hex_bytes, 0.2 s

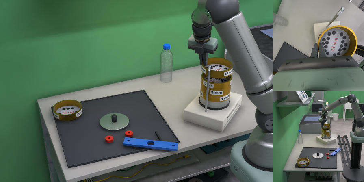R 269 790 1552, 14 97 22, 85 0 -53, 5. Camera 1761, -1 51 86, 100 2 0

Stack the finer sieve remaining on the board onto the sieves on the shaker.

7E17FE87B800800800FFD
